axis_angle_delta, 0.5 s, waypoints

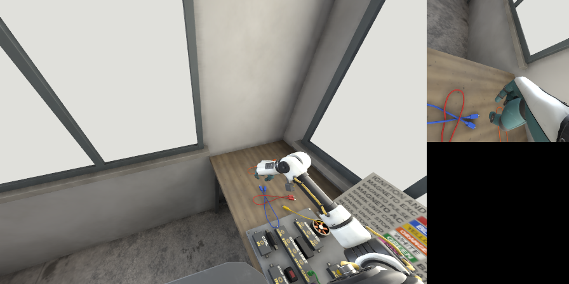R 454 -391 128, 19 -17 -97, 56 82 -4, 12, tips 15 28 124, 15 67 126, 7 44 74, -10 40 66, -21 39 59. Base. Camera 84 -41 739, 75 -19 -63, -25 -97 -1

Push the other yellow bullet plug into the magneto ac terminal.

position: -5.8 -5.9 0.0; rotation: -0.05 -0.27 0.96 36.9; gripper: 1.2; thumb: 0.0 0.0 0.0; index: -0.1 0.0 0.0; middle: 0.0 0.0 0.0; little: 0.1 0.0 -0.1
base: 0.0 0.0 0.0
